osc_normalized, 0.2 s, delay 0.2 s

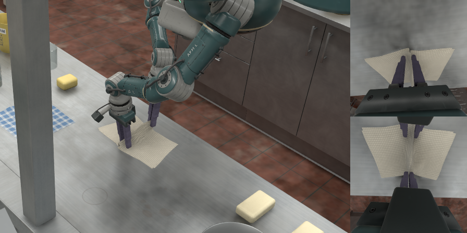R 187 13 48, 7 7 -100, 67 -75 0, 3. L 266 88 17, -13 -12 -98, 67 -74 0, 17. Camera 226 1473 1077, -6 -82 -56, -100 1 9

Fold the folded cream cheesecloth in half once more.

[0.001, -0.001, 0.019, 0.013, -0.013, -0.002, 0.89, 0.000, 0.000, 0.000, 0.000, 0.000, 0.000, 0.59]
